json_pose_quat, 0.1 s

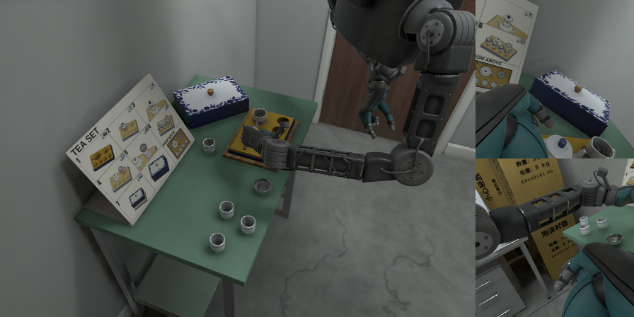R 31 164 170, -3 79 -61, 100 4 0, 39, tips 15 10 124, 15 84 126, 6 43 74, -10 40 66. L 369 -39 126, -59 -61 -53, -72 69 0, 53, tips 15 -1 125, 15 -93 126, 6 -43 74, -10 -41 66. Base. Camera 810 802 970, -27 -64 -72, -92 40 0
{"right": {"position": [0.031, 0.164, 0.170], "rotation": [0.319, -0.621, -0.646, -0.308], "gripper": 0.039, "thumb": [0.015, 0.010, 0.124], "index": [0.015, 0.084, 0.126], "middle": [0.006, 0.043, 0.074], "ring": [-0.010, 0.040, 0.066]}, "left": {"position": [0.369, -0.039, 0.126], "rotation": [0.447, 0.341, -0.804, 0.191], "gripper": 0.053, "thumb": [0.015, -0.001, 0.125], "index": [0.015, -0.093, 0.126], "middle": [0.006, -0.043, 0.074], "ring": [-0.010, -0.041, 0.066]}, "base": [0.000, 0.000, 0.000]}

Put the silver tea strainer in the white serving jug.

{"right": {"middle": [0.006, 0.044, 0.074], "ring": [-0.010, 0.040, 0.065]}, "left": {"position": [0.385, 0.016, 0.122], "rotation": [0.430, 0.407, -0.773, 0.228], "thumb": [0.015, -0.001, 0.124], "index": [0.015, -0.094, 0.126], "middle": [0.006, -0.043, 0.073]}}
